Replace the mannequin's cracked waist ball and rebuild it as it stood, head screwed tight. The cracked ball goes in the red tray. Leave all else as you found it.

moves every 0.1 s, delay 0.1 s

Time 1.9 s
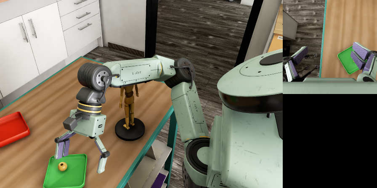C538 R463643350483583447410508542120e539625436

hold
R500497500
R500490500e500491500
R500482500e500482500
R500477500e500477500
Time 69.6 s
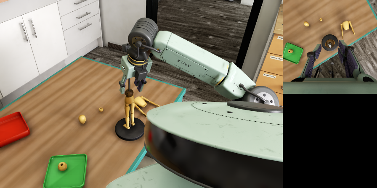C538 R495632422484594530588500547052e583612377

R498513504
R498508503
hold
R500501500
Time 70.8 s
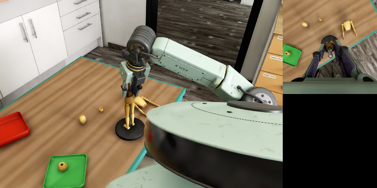C538 R495636423484594530588500547029e584613378

R500491500
R500482500
R500477499
R500476499
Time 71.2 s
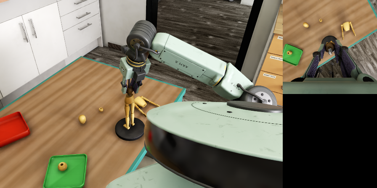C538 R495631423484594530588500547029e583612378

R500475500
R500474500
R500474500
R500474500
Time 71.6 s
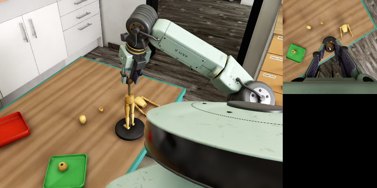C538 R495618423484594530588500547029e578606377

R500475500
R499476500e488492502
R491480499500499499500e483496509
R480487499e477498514
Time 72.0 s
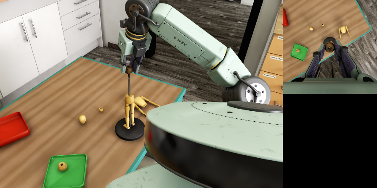C538 R494609423484594530588500547029e575602377

R465498499500498499500e470500518
R454508498500497499500e466502520
R448514497499496500500e464502519
R448517497499496500500e465503516
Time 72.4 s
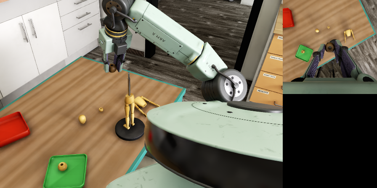C538 R478609422484595529586499551029e562602384

R449520497500496500500e463510520
R450523497500495500500e462516521
R452526497499495500500e464515517
R453528497499496500500
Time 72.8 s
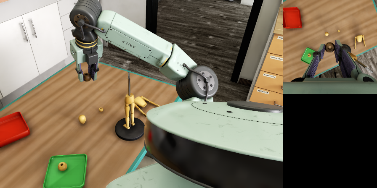C538 R454620421483595526582499557029e541607394

R453528497500496500500
R453529498500496500500
R454529498499496500500
R453529497499496500500
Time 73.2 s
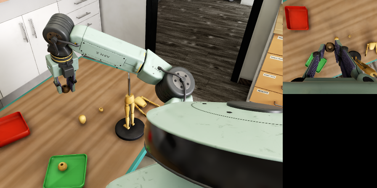C538 R433632420483596523579499562029e525611397

R454529497500496501500
R454529498500496501500
R454529498500496500500
R454528498499496500500
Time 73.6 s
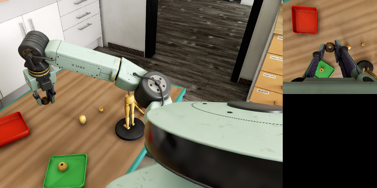C538 R413645418482596522575499566029e509616397

R454528498500495500500
R455529498500496501500
R455529498500496501500
R455528498500496501500
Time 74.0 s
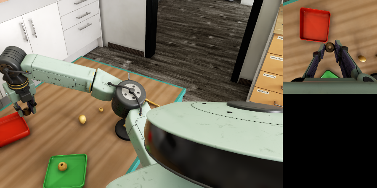C538 R396656417482596520571499570029e495622394

R458526498500496500500
R464522499500497500500
R475515500500498501500
R485509501
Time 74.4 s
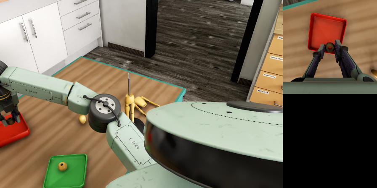C538 R378667416481597518567500574029e475630384

R493504502500499501500
hold
R500500500500500500500
hold
hold
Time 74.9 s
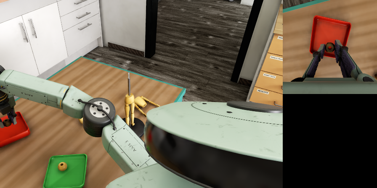C538 R376668416480596518567500575029e473631383

R500511500
R500522500
R500527501
R500523501
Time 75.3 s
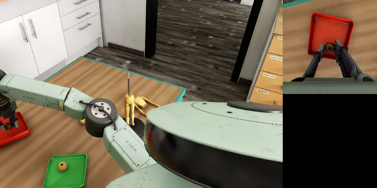C538 R376676416481596518567500575029e474634385

R500517499
R500511499500500500513
R500505500
hold
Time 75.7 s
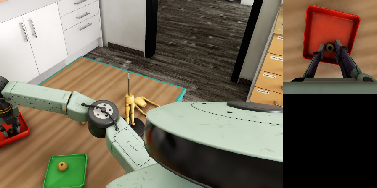C538 R376681416480596518567500575031e475636387

hold
hold
hold
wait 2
R500486500
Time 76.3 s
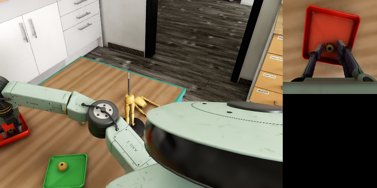C538 R376681416480596518567500575042e475636387

R502473499500500500508
R508467495
R515471489
R528483481
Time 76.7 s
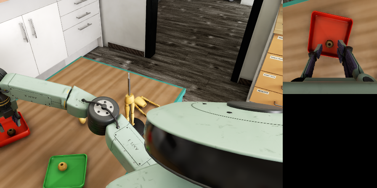C538 R378670414480596518567500575049e476632386

R540496473500500501500e548493529
R547502469500500501500e552495528
R548503468500500500500e549494521
R547503468500500500500e544495516
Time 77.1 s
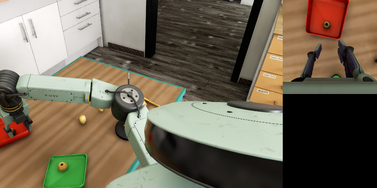C538 R398668401479596519567500574050e499627398

R547503468
R547503468
R547502468500500500500
R546502469
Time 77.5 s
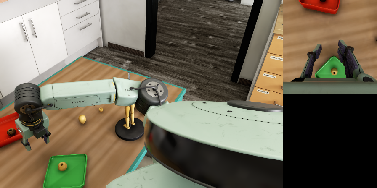C538 R415668390478595520567500574050e513625402

R546503468
R542503471
R536502475499500500500
R527502481
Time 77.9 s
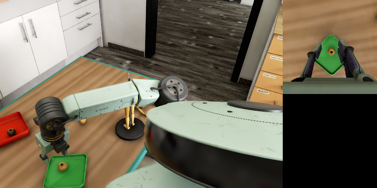C538 R434669377477595521567500574050e528623403

R516501488
R507501495
R502500499500500499500e499503501
R500500500
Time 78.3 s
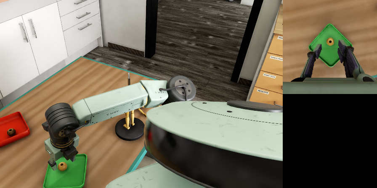C538 R440670373477595521567500574050e533623403

hold
hold
R498510503500500500490
R495519506
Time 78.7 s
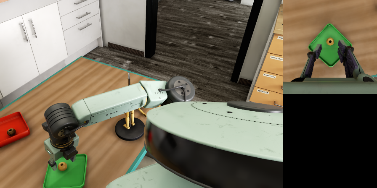C538 R440670373477595521567500574050e533623403

R495522506
R495520504
R497514503
R498509502
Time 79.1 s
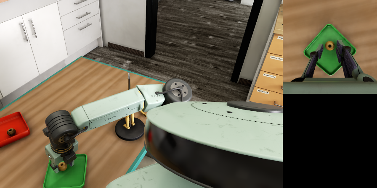C538 R438679375478595521567500574040e532626404

R499504501
hold
hold
R500500500500500500479
hold
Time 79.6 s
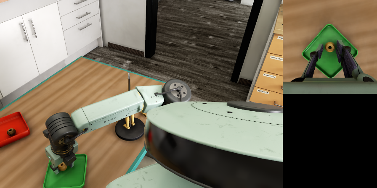C538 R438681375477595521567500574040e532627404

hold
hold
hold
hold
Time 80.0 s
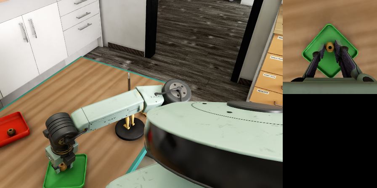C538 R438681375477595521567500574029e532627404

hold
hold
hold
hold
R500487500
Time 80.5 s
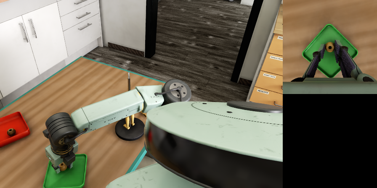C538 R438681375477595521567500574029e532627404

R502473502
R510462507
R518458513500501500500
R526458519500502501500
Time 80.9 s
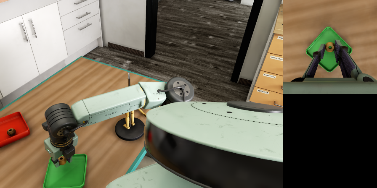C538 R441668377477595521567500574029e537622402

R530462522501503500500e531496495
R532463523501503500500
R532464523501503500500
R532465523501503500500
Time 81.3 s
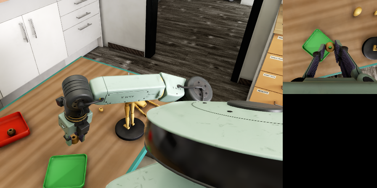C538 R453651386477595522570500572029e551621399

R532464524501503500500
R532464523501503500500
R532464523500503500500
R532463524501503500500
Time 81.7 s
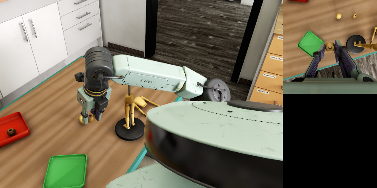C538 R467636397477594524573500569029e562619395

R531465523501503500500
R531465523501503500500e518485482
R533463524501503500500e518482480
R532463523501503500500
